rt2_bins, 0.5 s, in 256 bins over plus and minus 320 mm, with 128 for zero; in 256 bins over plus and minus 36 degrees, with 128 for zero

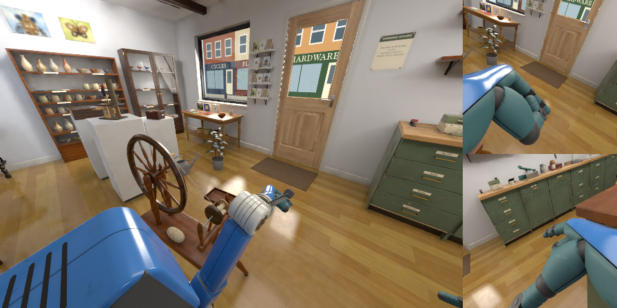R 533 -191 203, 65 51 -57, 62 -79 0, 92, tips 20 -27 117, 22 117 119, 6 44 74. L 534 182 203, 64 -51 -57, -62 -79 0, 0, tips 21 -44 81, 17 -47 124, 6 -43 74. Base. Head 42 25. Camera 121 61 565, 67 61 -42, 67 -74 0

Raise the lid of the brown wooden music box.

0 128 128 128 128 128 128 11 128 128 128 128 128 128 128 128 128 128 128 128 128 128 128 255 128 128 128 128 128 128 128 128 128 188 128 129 128 128
